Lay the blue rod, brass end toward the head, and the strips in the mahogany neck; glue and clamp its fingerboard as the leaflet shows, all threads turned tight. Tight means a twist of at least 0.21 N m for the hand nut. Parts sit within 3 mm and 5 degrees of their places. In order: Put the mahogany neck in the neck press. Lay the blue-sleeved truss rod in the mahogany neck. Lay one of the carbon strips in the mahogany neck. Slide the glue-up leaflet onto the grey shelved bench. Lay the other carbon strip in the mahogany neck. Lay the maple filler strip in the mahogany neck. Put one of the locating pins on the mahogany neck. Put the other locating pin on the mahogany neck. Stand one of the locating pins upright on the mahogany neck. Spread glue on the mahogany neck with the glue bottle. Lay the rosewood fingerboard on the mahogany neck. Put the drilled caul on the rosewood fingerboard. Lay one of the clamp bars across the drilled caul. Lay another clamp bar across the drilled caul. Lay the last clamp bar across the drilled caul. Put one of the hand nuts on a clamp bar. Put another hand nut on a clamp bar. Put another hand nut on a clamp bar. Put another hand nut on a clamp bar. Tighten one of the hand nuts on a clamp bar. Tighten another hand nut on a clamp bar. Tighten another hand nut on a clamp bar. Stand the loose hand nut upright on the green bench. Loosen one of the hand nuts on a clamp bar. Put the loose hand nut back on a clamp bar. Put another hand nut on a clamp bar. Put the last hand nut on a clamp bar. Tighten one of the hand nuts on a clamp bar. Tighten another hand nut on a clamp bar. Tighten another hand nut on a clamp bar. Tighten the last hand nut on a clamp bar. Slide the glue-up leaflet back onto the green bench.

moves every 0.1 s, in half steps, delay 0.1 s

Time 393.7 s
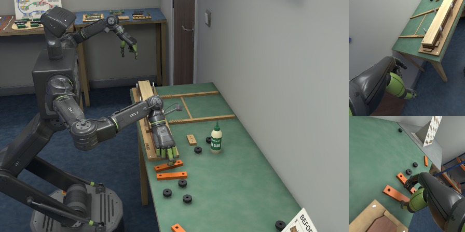C529 R493719554500600499541499409040t515520624i524574625m506574625r490540566l479539560e421678531 L433693774501600500408501540049t515497625i515410626m506456574r490460566l479461560e344676784

hold
R500498500
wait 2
R498504499t500502500i500499500m500499500r500500499
R498512499t500507499i499497500m500497499r500500498l500500498
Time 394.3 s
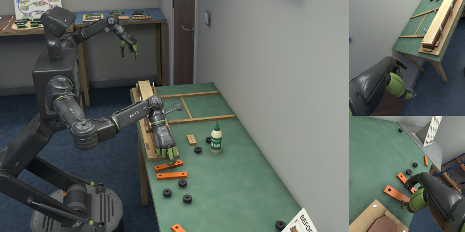C529 R494719554500600499541499409040t515520624i524574625m506574625r490540566l479539560e421678531 L433693774501600500408501540049t515497625i515410626m506456574r490460566l479461560e344675784

R499526502t500502500i500499500m500499500r500500499l500499500
R499534502502500501500t500499500r500500501
R499530502r500500501l500500501
R500518500t500504500i500495500m500494500
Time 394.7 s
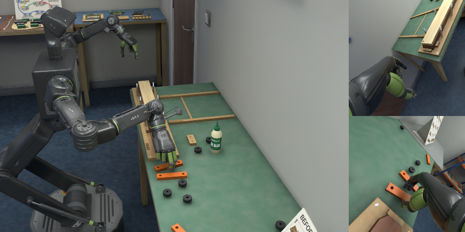C529 R493725554499600500541500409036t515522624i524573625m506573625r490540566l479539560e421679531 L433693774501600500408501540049t515497625i515410626m506456574r490460566l479461560e344676784

R500508500t500511500i500489500m500488500
Rt500511500i500489500m500488500
Rt500501500i499500500m500500499
Rt501510496i499498498m500497497r500501498l500500498
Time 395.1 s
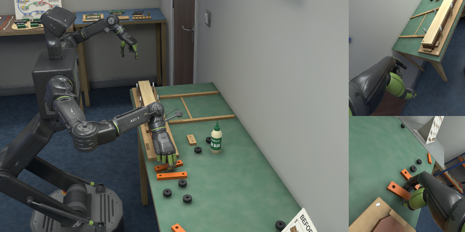C529 R494727555500600500541500409023t515527625i524565626m506565626r490540566l479539560e421680531 L433693774501600500408501540049t515497625i515410626m506456574r490460566l479461560e344675784

Rt502522492i498492497m500492495r500500497
R498498499t503526490i499488496m499488495r500500497l501500497
R498486499t502523491r500500497
R498472499t502525491i498485496m499486495r500500497l501501497
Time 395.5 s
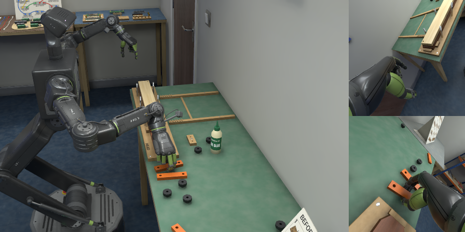C529 R493727555499600500541500409020t516530623i524566625m506566624r490540563l479539557e421680531 L433693774501600500408501540049t515497625i515410626m506456574r490460566l479461560e344676784

R500446500r500500497
R499422502r500500497l500500498
R498406506500498500500r500501497l500500498e511474505
R497400517500492500500e513470506 Le502502501
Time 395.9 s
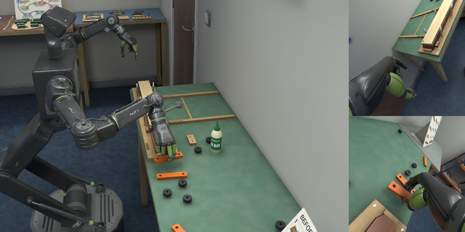C529 R493714555500600500541500409020t515530623i523565625m506565625r490540559l479540554e422678531 L433693774501600500408501540049t515497625i515410626m506456574r490460566l479461560e344675784

R489408543500480500500i499486495r500501498l500501498
R482428574500466500500e520480513
R480454599500454500500e522482514
R477480615500446500500r499501499l500501499e522490514
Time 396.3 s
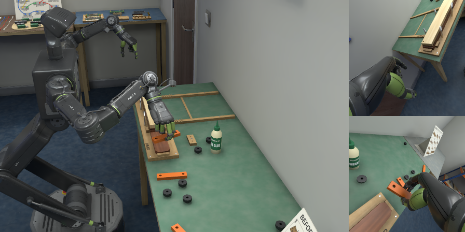C529 R491696566500600500557500418020t515530624i523565625m506565625r490541557l478541552e425672533 L433693774501600500408501540049t515497625i515410626m506456574r490460566l479461560e344676784

R475496622500442500500e524488518 Le500504500
R474498623500440500500e528486523
R473500622502440501500e534494529
R473500622501440503500r500501499e540498535
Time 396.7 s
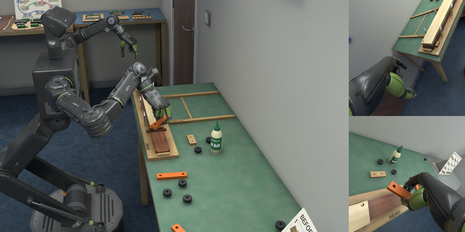C529 R485695593500600499587499450020t515530624i524565625m506565625r490542556l478542551e431669537 L433693774501600500408501540049t515497625i515410626m506456574r490460566l479461560e344676784

R475498622502440501500e543496541
R475498622502440501500
R474500623502438501500
R474500623502436501500
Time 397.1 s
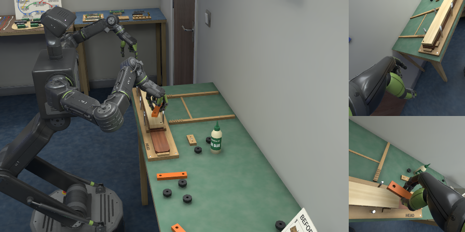C529 R479696619500600498600500493020t515530624i524565625m506565625r490543556l478542551e440669546 L433693774501600500408501540049t515497625i515410626m506456574r490460566l479461560e344676784

R475498622503436499500
R475498622503434499500e540502563
R474500621502434501500e538502567
R474498621502432501500e536504570
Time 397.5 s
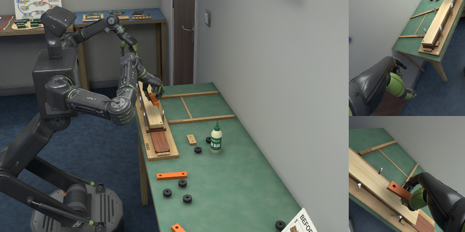C529 R473696646500600499591501541020t515530624i524565625m506565625r490543556l478542551e449670560 L433693774501600500408501540049t515497625i515410626m506456574r490460566l479461560e344676784

R475498622502432501500e534506578
R475498622503430499500
R475498622503430499500
R475498622502430501500
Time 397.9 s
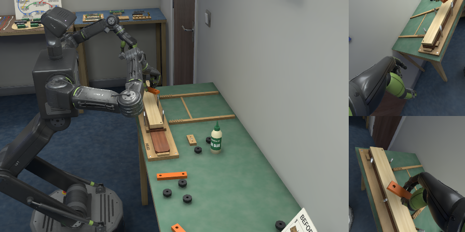C529 R467696673500600498559501581020t515530624i524565625m506565625r490543556l478542551e456670577 L433693774501600500408501540049t515497625i515410626m506456574r490460566l479461560e344676784

R474498621502428501500
R475498619503428499500
R478496614503434499500
R477498604503440499500
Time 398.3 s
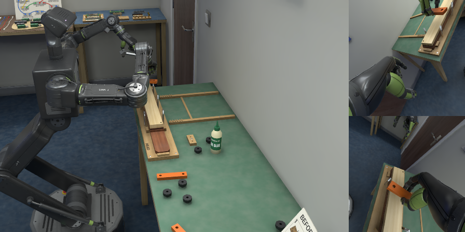C529 R461696699500600498509502600020t515530624i524565625m506565625r490543556l478542551e459672600 L433693774501600500408501540049t515497625i515410626m506456574r490460566l479461560e344676784

R484508575503456499500
R491518544502472501500t501526491e490498550
R497520517502488501500e497490517
R499514502e500494500
